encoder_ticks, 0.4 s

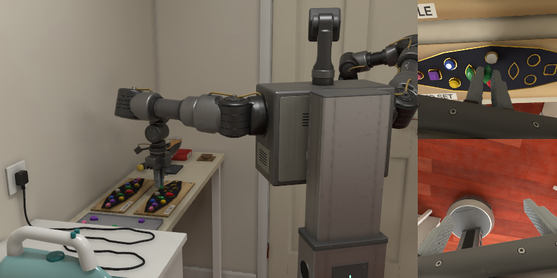R joints 122 39 -123 106 -72 20 153, 513 -320 223, 0 0 -100, 0 -100 0, 110. L joints 94 53 -111 88 -72 3 -5, 525 447 61, 0 0 -100, 76 -65 0, 13. Torso joints 723. Base. Camera -1220 582 679, 95 -18 -24, -19 -98 -2
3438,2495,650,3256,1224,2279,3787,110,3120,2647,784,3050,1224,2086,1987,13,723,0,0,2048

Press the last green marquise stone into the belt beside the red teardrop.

3442,2494,651,3255,1222,2283,3787,110,3116,2561,763,2974,1246,2112,2170,0,720,0,0,2048
